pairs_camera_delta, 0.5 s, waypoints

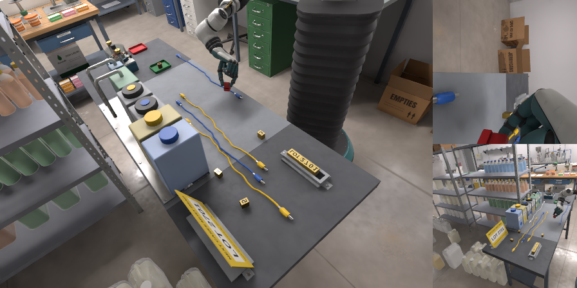R 43 -248 1003, -10 98 17, 94 15 -30, 10, tips 15 29 124, 16 63 125, 6 45 62, -10 42 56, -22 41 51. Base. Camera 685, -14 -66 -74

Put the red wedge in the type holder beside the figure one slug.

position x=+0 y=-1 z=+1 rotation rx=+0.1 ry=+0.0 rz=+0.0 grip=-10 thumb thumb_x=+1 thumb_y=+12 thumb_z=-3 index index_x=+1 index_y=-11 index_z=-3 middle middle_x=+0 middle_y=+0 middle_z=+0 ring ring_x=+0 ring_y=+0 ring_z=+0 little little_x=+1 little_y=-1 little_z=+1 | base forward=+12 left=+0 turn_left=+3.5
